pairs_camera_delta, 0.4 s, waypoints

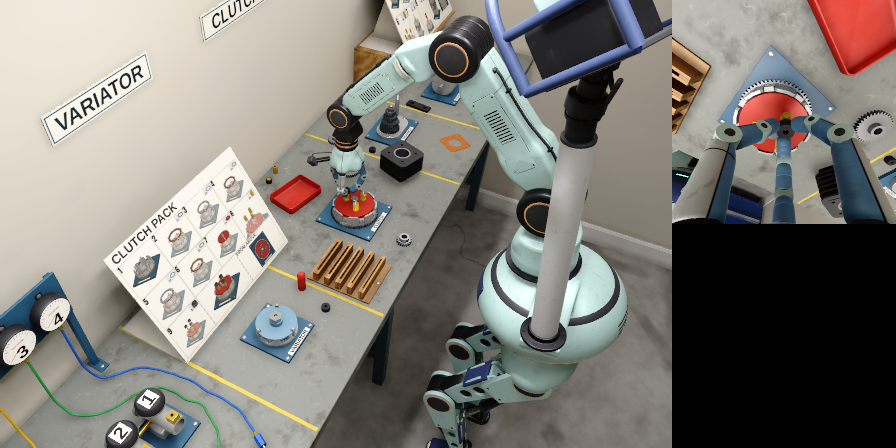R 29 -95 1545, 2 70 71, 30 -68 67, 16, tips 0 -14 146, 15 9 145, -14 8 146. Base. Camera 1111, 0 -71 -71

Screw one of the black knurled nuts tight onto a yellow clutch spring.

position x=-3 y=+0 z=+0 rotation rx=+0.7 ry=+37.1 rz=+38.4 grip=-15 thumb thumb_x=+1 thumb_y=+11 thumb_z=-6 index index_x=-16 index_y=-10 index_z=-9 middle middle_x=+14 middle_y=-7 middle_z=-8 | base forward=+0 left=+0 turn_left=+0.0
